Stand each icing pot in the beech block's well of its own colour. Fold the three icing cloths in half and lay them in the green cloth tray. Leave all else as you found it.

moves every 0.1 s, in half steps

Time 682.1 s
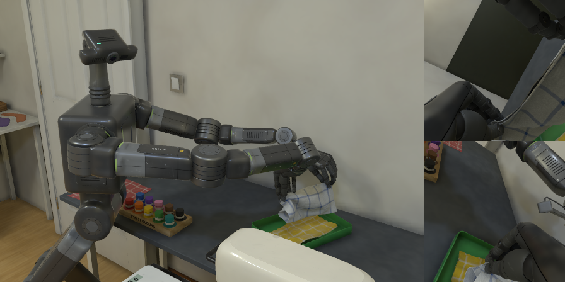C520 R558664555505600501468501595000t515541626i521553626m503550627r487548622l472549609e496612503 L602664579551585491452537580000t515462625i522449626m504450626r487453622l472451609e495634632

R505514479497502499500 L508516480499498492500
R503516480497502497500 L506516481499498492500
R502516482 L505518483499496492500
R502516487497502499500 L502518489
R498520494496500499500 L500518494501498496500
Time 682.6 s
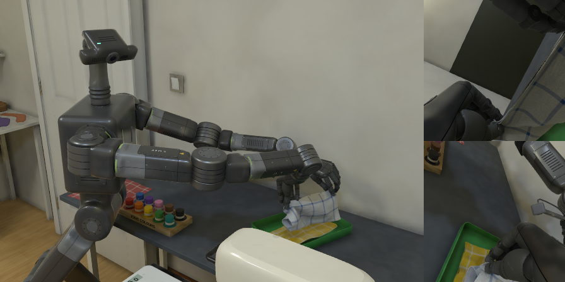C520 R560669551506600499470503595000t515541626i521553626m503550627r487548622l472549609e496614503 L604669575556582492453540578000t515462625i522449626m504450626r487453622l472451609e495636627

R497522497 L499520498
R497524497497500497500 L500524500
R495526498 L499526498499500498500
R495526498497500499500 L497526499501500497500
R495524498497500499500 L496524501
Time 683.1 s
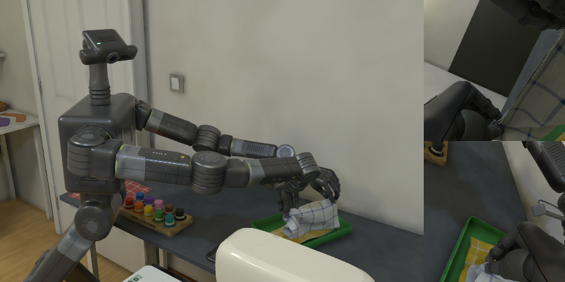C520 R560676550508600496469506595000t515541626i521553626m503550627r487549623l472549609e495617504 L605677574558581492453541578000t515462625i522449626m504450626r487453622l472451609e494638623

R494520502497500499500 L495518504
R492518507 L493516509
R488516515496500501500r501498499 L490514514503500503500
R486514520 L488512519504500505500
R485512522497500503500 L485510524502502506500
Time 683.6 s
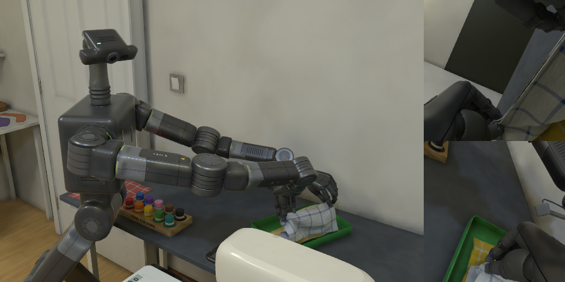C520 R558681553507600493469508595000t515541626i521553626m503550627r487549622l472549609e495620506 L603682578556583494452538579000t515462625i522449626m504450626r487453622l472451609e493640623

R483512523497502503500 L484512527502502506500
R483512525497502503500e502500518 L484512527504502505500
R485514524 L485512524505500507500
R486514520498500501500 L486514522504500505500
R485514518 L487514517503502503500e499500515
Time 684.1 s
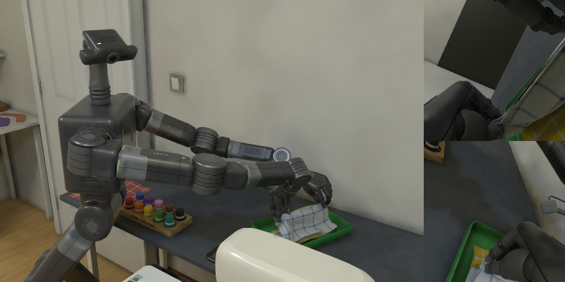C520 R555686560505599491470510595000t515541626i521553626m503550627r487549622l472549609e495621509 L600686584552585495452534581000t515462625i522449626m504450626r487453622l472451609e492643629

R485516518 L487516517503502503500e498500513
R487518517 L488512519503500503500
R486516515 L487514517504500505500
R488516515 L489516517
R488518515 L488518515503500503500
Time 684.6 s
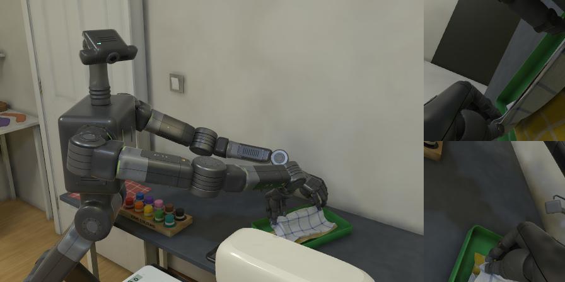C520 R552691564505599491470510595000t515541626i521553626m503550627r487549622l472549609e495624511 L597691589549587497451530582000t515462625i522449626m504450626r487453622l472451609e491644633

R488520515 L488518515505500502500
R488518515 L490518514505500502500
R489518512 L489518512
R489518510 L491516510504500501500
R491518510 L491516510504500501500
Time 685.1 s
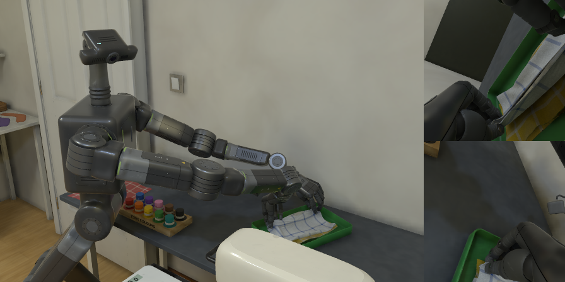C520 R550697568505599491470510595000t515541626i521553626m503550627r487549622l472549609e494627514 L596697592547588501451526583000t515462625i522449626m504450626r487453622l472451609e489646634

R492514507 L493514509503500503500
R494510506 L494512508503500501500
R495506504 L495504504
R494504502 L494502502
hold
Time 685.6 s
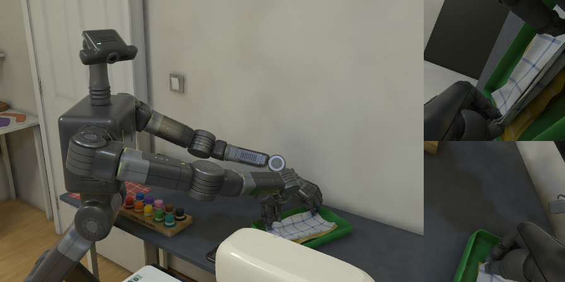C520 R549700570505599491470510595000t515541626i521553626m503550627r487549622l472549609e493629516 L595700594546589502450524583000t515462625i522449626m504450626r487453622l472451609e489647635

L497498499
hold
hold
R496498501 L494498500
R495500504i500490497 L492500503
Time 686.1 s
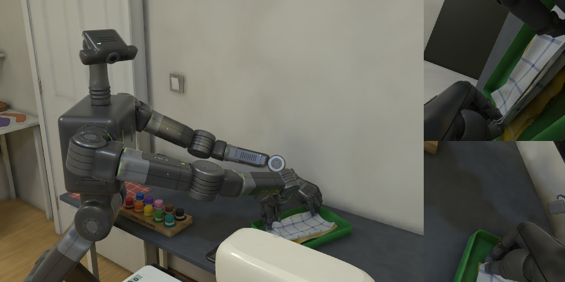C520 R549700570505599491470510595000t515541626i521553626m503550627r488548622l472548609e493629516 L594700594546589502450524583000t515462625i522449626m504450626r487453622l472451609e489647635

R495502504t501509497i500494498m501498498r500502500l500504501 L493500505501500502500t501492497i499504499m501500499r500497500l500497500
R495500504t500506498i500495499r500501499l500503501 L493498505t501494498i499501499m501499499r500495500l500496500
R495498504t500498498i499503499m501505498r500507500l501506500 L493498505t500503499i500493500m500492500r500490500l499487501
R494498506t500503498i499498499m501499498r500501499l500502500 L491498505t500499499i500498499m500497500r500495500l500495500
R492498507t500499498i499506500m501504499r500506500l500505500 L493496505t500505500i500493499m500492500r500492500l500495499
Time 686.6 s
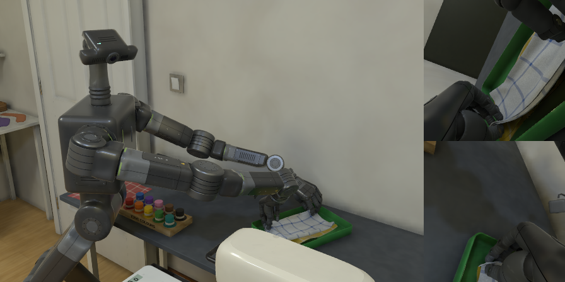C520 R549700572505599491470510595000t515540625i521553626m504553625r487553622l472554609e493630517 L593700596546589502450524583003t515462624i521445625m504445625r487445622l472442610e488648637

R492496507t500492498i499510499m500510499r500508500l500508500 L492496507t500509500i500491499m500491500r500492500l501495499
R494494506t500487498i499514498m500515499r500511500l500512500 L492494507t500508500i500491500r500491500l500493500
R494490506t500497500i500502499m500504500r500502500l500503500 L492492507t500501500i500499500m500499500r500498500l500496500
R492484507t500497501i500501500m500504501r500503500l500505500 L493486505t500503500i500497501m500497500r500496500l500494500
R493480505t500496501i501503501m500506501r500506500l500507500 L493480505
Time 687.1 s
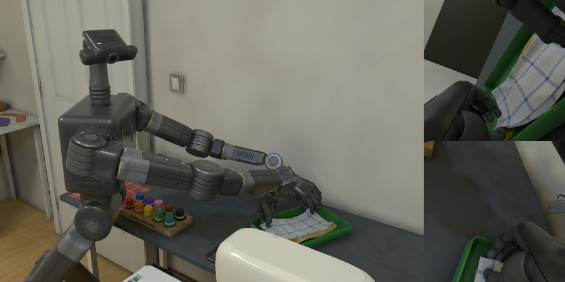C520 R547698574505599491470510595016t515532624i521562625m504563625r487561622l472563609e493629516 L592699598546589502450524583018t515470624i521437625m504436625r487436622l472434609e487648640

R494474502m500506500 L495472504t500505500i500495500m500495500r500495500l500495500
R496468499t500497500i500502500m500501500r500503500l500503500 L496466501t500502500i500498500m500498500r500498500l500499500
R497460499t500496500i500503500m500502500r500504500l500503500e504474488 L497458499t500504500i500496500m500496500r500496500l500496500
R497454499 L497454499l500497500
R497454499 L497454499m500498500
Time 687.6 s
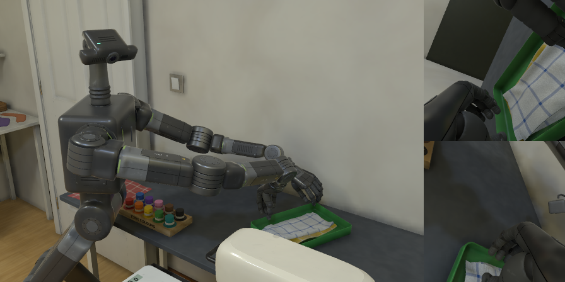C520 R547689574505599491470510595028t515525624i521568625m504569625r487569622l472571609e495624512 L592689598546589502450524583029t514475624i521431626m504431625r487430622l472429609e487646645

R497458497 L497456499
R497466497 L497464499
R497476499 L497476497
hold
hold
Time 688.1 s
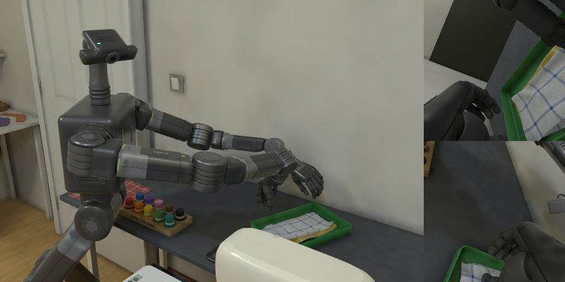C520 R547683574505599491470510595029t515524624i521569625m504569625r487570622l472571609e495620511 L592683598546589502450524583030t514476624i521430626m504431625r487430622l472428609e487643647

hold
L497496499
hold
hold
L499496498
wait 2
R497496497 L497496497
Rt500499500i500501500m500501500r500501500l500501500 Lt501501500m500499500r500499500l500499500
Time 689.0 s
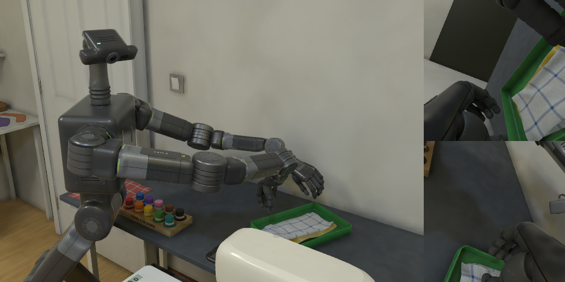C520 R547683574505599491470510595029t515524624i521569625m504569625r487570622l472571609e495620511 L592683598546589502450524583030t514476624i521430626m504431625r487430622l472428609e487643646

R490492497499500498500 L490492495499502498500
R483488500t500498500i500502500m500502500r500502500l500503500 L483488495497504499500t500502500i500498500m500498500r500498500l500498500
R474482498495500498500i500502500l500502500 L476484492496504499500t500502500m500498500l500498500
R463478498492500494500t501497500i500503500m500502500r500502500l500503500 L468480488494506500500t500503500i500497500m500498500r500498500l500498500
R453474498491500493500t501497500i500503500m500503500r500503500l500503500e501466461 L459476485492508501500t500504500i500496500m500497500r500497500l500496500e485504531
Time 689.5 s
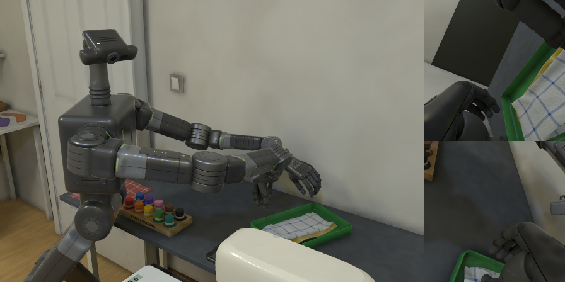C520 R542680574507599487470514594034t515522624i521572625m504572625r487572622l472574609e495617504 L588680596546589498453527584035t515478624i521428626m504428625r487428622l472426609e485645651

R444472496489500493500e499458462 L454470484489510500500t500502500i500498500m500498500r500498500l500498500
R440470498489500493500t500496500i500504500m500504500r500504500l500504500 L449470482489510500500t500505500i500496500m500495500r500495500l500495500
R438472498488500491500t500497500i500502500m500502500r500502500l500502500 L447474481489512500500t500502500i500498500m500498500r500498500l500498500
R438476498488500491500t500494500i500505500m500505500r500505500l500505500 L447478481487512500500t500506500i500495500m500495500r500495500l500495500
R438480498487500494500t500498500i500502500m500502500r500502500l500502500 L447482481487512500500t500502500i500498500m500498500r500498500l500498500
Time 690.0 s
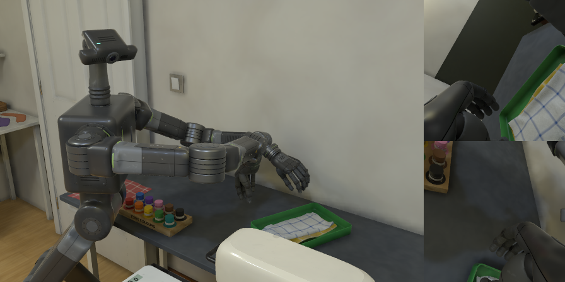C520 R527673574515596477472527592044t515517624i521576625m504576625r487577622l472579609e495606496 L574674591546587484462536585044t515483624i521423626m504423625r487423622l472421609e479647660

R438484498487500494500t500493500i500507500m500507500r500507500l500506500e497458497 L448486480487512500500t500506500i500495500m500495500r500495500l501495500
R438486498487500492500t500498500i500502500m500502500r500502500l500502500 L448488480487512498500t500502500i500498500m500498500r500498500l501498500
R438486498488500491500t500493500i500507500m500507500r500507500l500506500 L448488480489512498500t500506500i500494500m500495500r500495500l500495500
R437490497487500492500t500498500i500502500m500502500r500502500l500501500 L446494479489512500500t500502500i500498500m500498500r500498500l500499500
R442490497489500493500t500493500i500507500m500507500r500507500l500506499 L451492481489510500500t500505500i500495500m500495500r500495500l500498500
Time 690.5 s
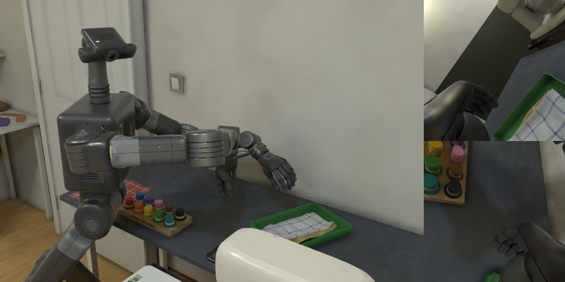C520 R511670573522591466474540588058t515510624i521584626m504584625r487584622l472586610e494596496 L561671586544584470471545584057t515489624i521417626m504418625r487417622l472415609e472650665

R446492498489500493500t500498500i500501500m500501500r500501500l501501500 L455494482490510501500t500502500i500498500m500498500r500498500l500498500
R455494499492500494500t500493500i500506500m500506500r500506500l501503500 L463494485492508501500t500504500i500496500m500496500r500496500l500496500
R464496500492500496500t500498500i500502500m500502500r500502500l500502500e498478513 L471496489494506500500i500498500
R476498498495502498500t500495500i500505500m500505500r500505500l500505498 L480498490496504499500l501500500
R484498497 L485500493496504499500m500499500l500499500
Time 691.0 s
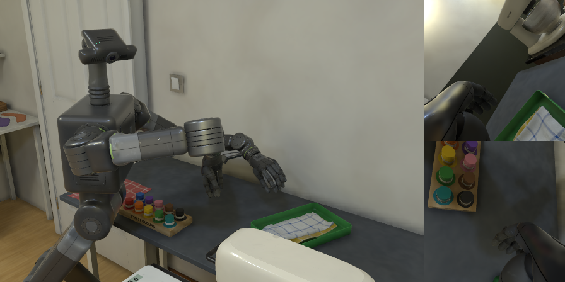C520 R501669573526587459477547585069t515505624i521589626m504589625r487590622l472590609e494590499 L552670582542582461477551583065t515493624i521413626m504413625r487413622l472411609e467654668

R491496499499500498500t500497500m500503500
L497498497
hold
R499498498
hold
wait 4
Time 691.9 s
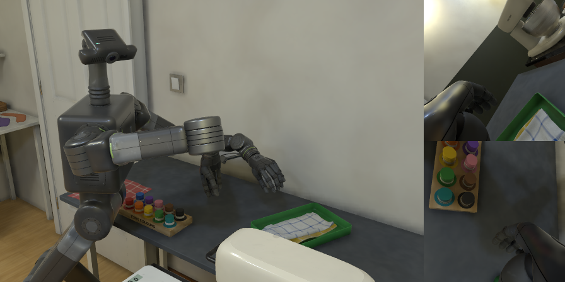C520 R500669573527587458477548585074t515502624i521591626m504592625r487592622l473590609e494590500 L551670582542581459478553582065t515493624i521413626m504413625r487413622l472410609e467654668

B497500502
B488501506
R497498497 L495498498 B476501512
B464502519
B453502524
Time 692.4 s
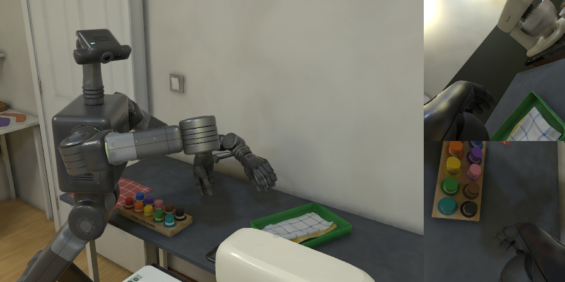C520 R494669575528587459475548584074t515502624i521591626m504592625r487592622l473590609e487590503 L545671586542581460475552581065t515493624i521413626m504413625r487413622l472410609e454654671

B444502528
B440502531
B438502533
B437502533
L501498497 B440502531
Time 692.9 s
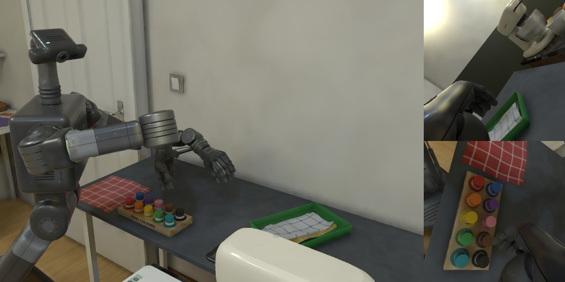C520 R456668587533587463465548580074t515502624i521591626m504592625r487592622l473590609e461590513 L505670604548581466466553578065t515493624i521413626m504413625r487413622l472410609e409654676

B445502529
B454501525
B463501520
L508502497501500502500 B474501513
L506502498 B487501506
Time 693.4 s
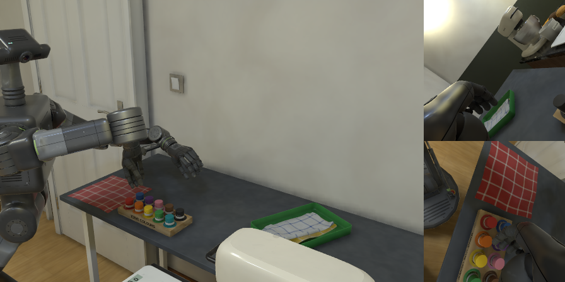C520 R430668591537587466458548577074t515502624i521591626m504592625r487592622l473590609e442590519 L478670612550581470459553575065t515493624i521413626m504413625r487413622l472410609e377654676

B494503505
B493510511
B485519520
B476528530
B467536539
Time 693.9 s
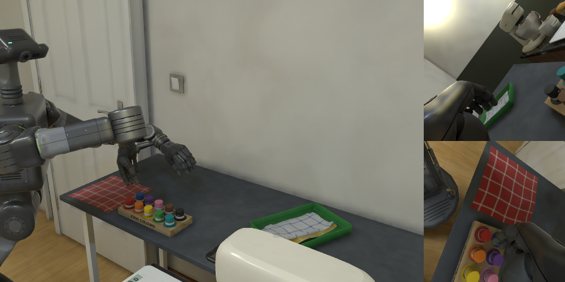C520 R423669601537587468453547575074t515502624i521591626m504592625r487592622l473590609e436590530 L469671625551582474454552572065t515493624i521413626m504413625r487413622l472410609e361654684

B462542546
B459545550
B457548553
B457547553
B459544551
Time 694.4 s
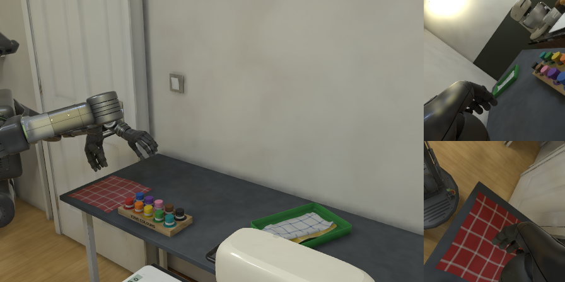C520 R385669634543587476440548564074t515502624i521591626m504592625r487592622l473590609e413590566 L425670666556581483442552562065t515493624i521413626m504413625r487413622l472410609e311654702

B462541547
B468536540
B474530532
B482521523
B490512513
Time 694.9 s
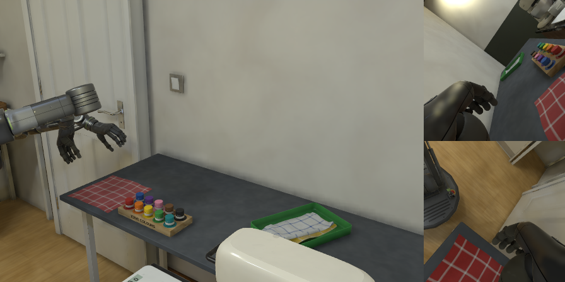C520 R354668652547587482432548555074t515502624i521591626m504592625r487592622l473590609e393590589 L390670690558581491434553553065t515493624i521413626m504413625r487413622l472410609e273654710

hold
hold
hold
hold
hold
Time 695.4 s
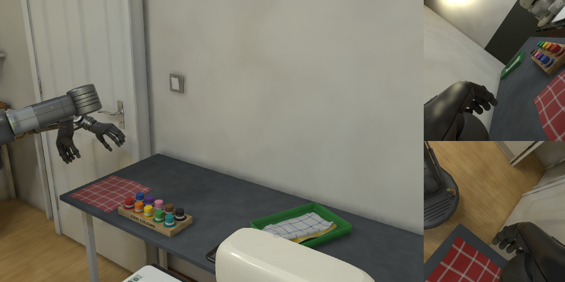C520 R354669653546587482431548555074t515502624i521591626m504592625r487592622l473590609e392590590 L390670690557582492433552553065t515493624i521413626m504413625r487413622l472410609e271654710

hold
hold
hold
hold
hold
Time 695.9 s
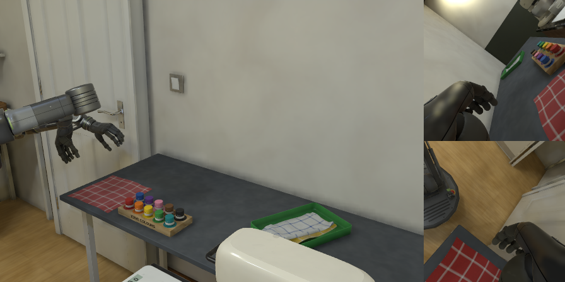C520 R354669653546587482431548555074t515502624i521591626m504592625r487592622l473590609e392590590 L389670691557582492433552553065t515493624i521413626m504413625r487413622l472410609e270654710

R497504497 L497502499
R495510498499500498500t500499500i500501500r500501500l499504499 L494508500499500498500t500501500i500499500m500499500r500499500l500499500
R492518496496500495500 L489516500497500497500
R492524494496498495500t500499500i500502500m500501500r500502500l499504499 L487524500496498495500t500502500i500498500m500498500r500498500
R490534495495498493500 L484532502495498493500m500499500
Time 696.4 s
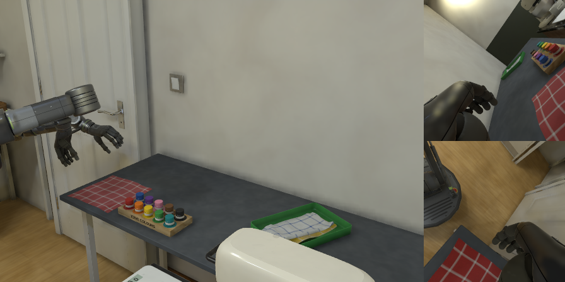C520 R352673653549585481432551554076t515501624i521592626m504592625r487593622l472594608e390592593 L387674691559580491434555552067t515494624i522412626m504412625r487412622l472410609e268657709

R486542496495498493500t500499500m500502500l500501499 L482538502495498493500m500499500l500498499
R485546495493500492500 L482542502495500493500m500499500
R485546495493498492500t500499500i500501500r500501500l500503499 L482544502495500491500t500501500i499498500r500499500l500497499
R485546495495498491500t500499500m500501500 L480544503495498491500m500499500
R485546495495498491500t500498500i500502500m500501500r500502500 L480544503495498493500t500502500m500498500r500498500
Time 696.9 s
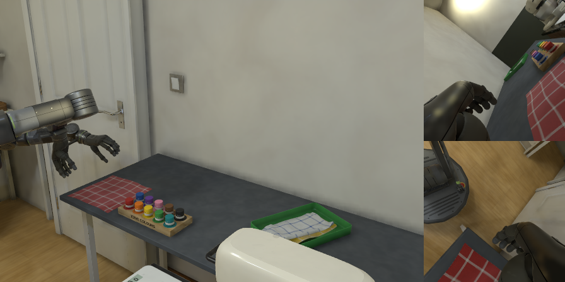C520 R349685652555580477436559549079t515500624i521594626m504594625r487594622l473594607e386598601 L383685692565575487438562548070t515496624i521410626m504411625r487410622l473409609e261665702

R487546494493498492500t500499500m500501500e488548521 L482542502495498493500l500498499
R489546493495498493500t500499500m500501500l500501500e491564516 L485544501495498493500i500499500
R492548494496500495500e496566506 L489546500496500495500
R495548493496500495500e494566502 L491546499497500497500
R498546494e495564498 L495542498497500497500
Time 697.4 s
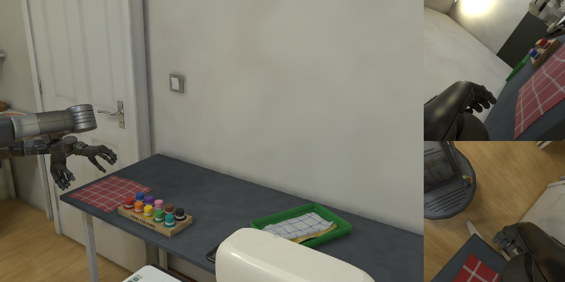C520 R347697651560576473439564546082t515498624i521595626m504595625r487596622l473595607e383613605 L379696693569571485441567545073t515497624i521409626m504409625r487409622l473410609e259673693

R498546494499498498500e497562492 L499544496
R502544493e498560488 L501544496
R504540492e498556484 L502538495
R504534494e496540489 L504530494
R502526495 L504524494
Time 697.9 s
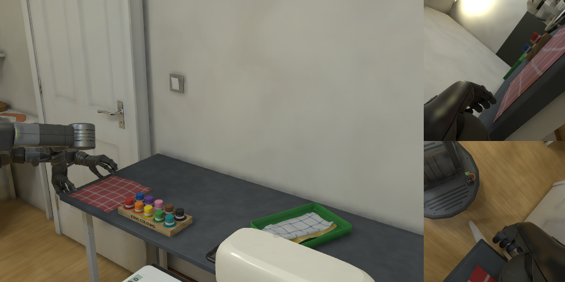C520 R347710650561575473439566545082t515498624i521595626m504595625r487596622l473595607e383628602 L379709692570570484442568544073t515497624i521409626m504409625r487409622l473410609e263677687

R501516497 L502516495
R501510497 L501510497
hold
L499498498
hold
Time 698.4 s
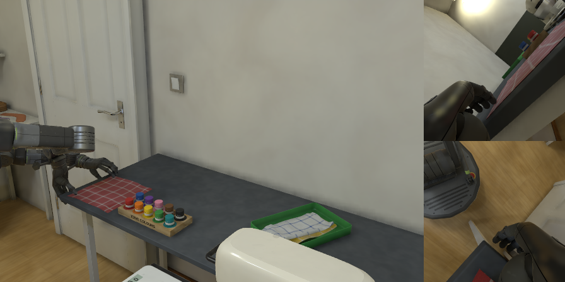C520 R348713649561575473439566545082t515498624i521595626m504595625r487596622l473595607e382630601 L380712692570570484441568544073t515497624i521409626m504409625r487409622l473410609e264677686

hold
R499500498 L499498498
R499504498 L499502498
R499506496 L499504498
R499506496 L501504497
R499504498 L501504497
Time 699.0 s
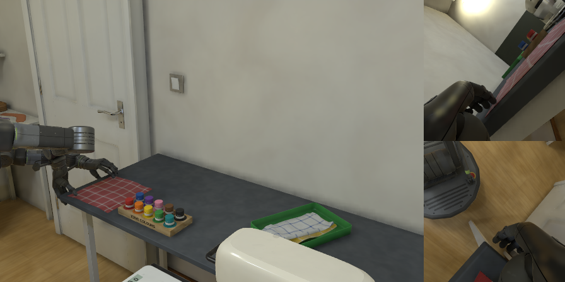C520 R348714649561575473439566545082t514497624i521595626m504595625r487596622l473595607e382630601 L380713692570570484442568544073t515497624i521408626m504409625r487409622l473410609e264677685

L499504498
Rt501502501 L499504498i501501500
hold
Rt502503501
Li501503500
R503502497t502504501
Rt502504500 Li501504500
hold
R501500497t501502500r500497500l500499500 Lt501498500i500504501m500501500r500504500l499500500
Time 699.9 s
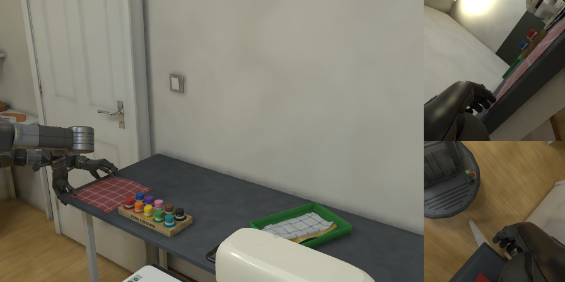C520 R348714649561574473440566545083t514497624i521595626m504595625r487596622l473595607e382631602 L380713692570570484442568544074t514497624i521407625m504409625r487409622l473410609e265678685

R499498498500502500500t501508501i499497500m500497500r500493500l500496501e499512496 L497500497t501493500i500506501m500502500r500506500l499502500
R498498501t501505501i500499500m500498500r500499500l500499501e500514494 L496498499t500499500i500503501m501500500r500504500l499500500
R496498501t501506501i500496500m500496500r500499500 L496498499503498501500t500493500i500507500m500502499r500503500l500501499
R494496502t501502501i500496500m500496500r500498500l499502500 L496498499t500499500i501501500m500502500r501500500l499497499
R494494502m500496500 L494496502t500497500i500502500m500501500r500501500l499498499
